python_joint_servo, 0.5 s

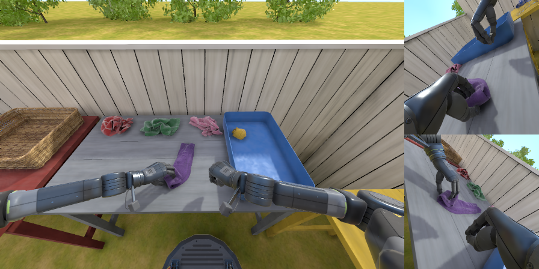R joints 45 47 -75 135 16 -60 50, 350 -46 861, 19 16 -97, 75 62 24, 0, tips 14 40 123, 22 49 125, 5 49 124, -13 51 122, -28 53 109. L joints 57 67 -95 119 23 -11 38, 380 154 805, 21 -27 -94, -58 74 -34, 29, tips 15 -26 125, 21 -70 125, 4 -69 125, -12 -69 122, -28 -71 109. Torso joints 293. Base. Head 0 43. Camera 93 1 1386, 70 0 -71, 0 -100 0
right.servo_j([0.786, 0.820, -1.306, 2.363, 0.284, -1.047, 0.876])
right.gripper.move(0.000)
right.move_thumb(0.014, 0.040, 0.123)
right.move_index(0.022, 0.049, 0.125)
right.move_middle(0.005, 0.049, 0.124)
right.move_ring(-0.013, 0.051, 0.122)
right.move_little(-0.028, 0.053, 0.109)
left.servo_j([1.001, 1.174, -1.657, 2.080, 0.400, -0.193, 0.670])
left.gripper.move(0.029)
left.move_thumb(0.015, -0.026, 0.125)
left.move_index(0.021, -0.070, 0.125)
left.move_middle(0.004, -0.069, 0.125)
left.move_ring(-0.012, -0.069, 0.122)
left.move_little(-0.028, -0.071, 0.109)
torso.move(0.293)
base.move(0.000, 0.000, 0.000)
head.move(0.000, 0.750)

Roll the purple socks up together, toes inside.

right.move_thumb(0.014, 0.043, 0.122)
right.move_index(0.022, 0.051, 0.125)
right.move_ring(-0.013, 0.050, 0.122)
right.move_little(-0.028, 0.054, 0.109)
left.servo_j([0.840, 1.176, -1.505, 2.060, 0.296, -0.138, 0.715])
left.gripper.move(0.013)
left.move_thumb(0.015, -0.035, 0.125)
left.move_index(0.021, -0.062, 0.125)
left.move_middle(0.004, -0.060, 0.125)
left.move_ring(-0.012, -0.060, 0.122)
left.move_little(-0.028, -0.062, 0.109)
